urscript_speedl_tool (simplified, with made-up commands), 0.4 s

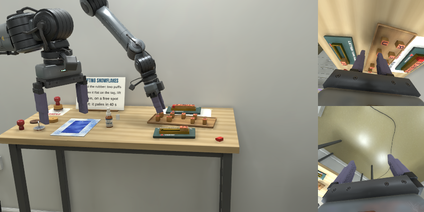R -235 240 772, 1 100 0, -71 1 -70, 94. L -4 431 1417, 31 95 -8, 24 0 97, 36. Base. Camera 507, -1 28 96, 100 3 0

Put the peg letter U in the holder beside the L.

right: speedl(in_tool([0.000, 0.000, 0.000, 0.00, 0.00, 0.00]), a=5)
right: rq_move(0)
left: speedl(in_tool([0.085, 0.079, 0.013, 0.02, 0.03, 0.08]), a=5)
left: rq_move(158)
set_base([0.000, 0.000, 0.000])
